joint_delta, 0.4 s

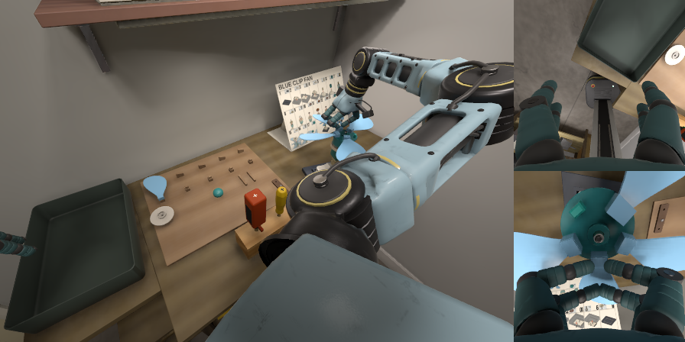R joints 62 130 -81 77 115 -72 -107, 136 -737 1017, 17 -8 -98, 60 80 4, 10, tips 19 -13 106, 19 13 107, -19 5 108, -19 -5 108. L joints 106 18 -92 76 -76 96 -31, 510 48 1077, 0 0 -100, 0 -100 0, 112, tips 19 66 131, 19 -66 131, -19 -66 131, -19 66 131. Torso joints 700. Base. Head -62 45. Camera 91 -71 1403, 33 -63 -71, -88 -47 0

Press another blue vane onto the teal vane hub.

R512495473504498523498491t500507497i500490494m500490492r500510492 L501495500496501502500500 T499 B500500500
